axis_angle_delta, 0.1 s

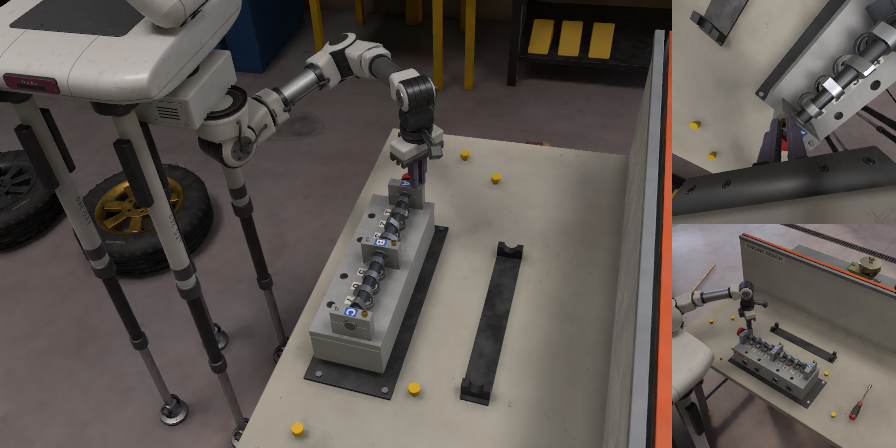R 670 52 1013, -1 0 -100, -57 -82 0, 9. Base. Camera 1005 -1088 1997, -32 66 -68, 93 34 -11

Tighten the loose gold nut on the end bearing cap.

position: 0.2 0.0 0.0; rotation: -0.85 -0.52 -0.10 0.6; gripper: 2.4
base: 0.0 0.0 0.0
